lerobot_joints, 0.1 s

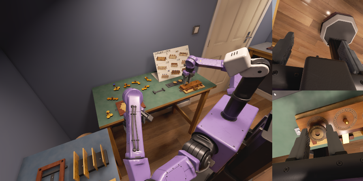R joints 138 69 55 108 69 117 21, 455 -338 73, 0 0 -100, -42 -91 0, 35. L joints 166 78 52 115 10 -160 110, 350 360 192, 0 0 -100, 0 -100 0, 94. Torso joints 603. Base. Camera 32 585 748, 62 -48 -63, -65 -75 -7
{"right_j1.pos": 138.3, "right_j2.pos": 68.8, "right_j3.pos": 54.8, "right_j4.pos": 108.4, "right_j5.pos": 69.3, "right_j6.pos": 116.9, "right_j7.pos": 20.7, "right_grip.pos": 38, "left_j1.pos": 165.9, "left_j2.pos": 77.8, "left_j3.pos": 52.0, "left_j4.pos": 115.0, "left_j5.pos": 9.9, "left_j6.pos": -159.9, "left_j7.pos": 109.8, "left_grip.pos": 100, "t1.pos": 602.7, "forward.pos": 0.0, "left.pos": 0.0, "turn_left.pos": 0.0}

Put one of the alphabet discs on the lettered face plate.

{"right_j1.pos": 137.5, "right_j2.pos": 69.5, "right_j3.pos": 54.6, "right_j4.pos": 109.3, "right_j5.pos": 69.1, "right_j6.pos": 115.6, "right_j7.pos": 21.6, "right_grip.pos": 0, "left_j1.pos": 165.8, "left_j2.pos": 77.8, "left_j3.pos": 52.0, "left_j4.pos": 115.0, "left_j5.pos": 9.9, "left_j6.pos": -159.9, "left_j7.pos": 109.7, "left_grip.pos": 100, "t1.pos": 602.6, "forward.pos": -0.1, "left.pos": 0.0, "turn_left.pos": 0.0}
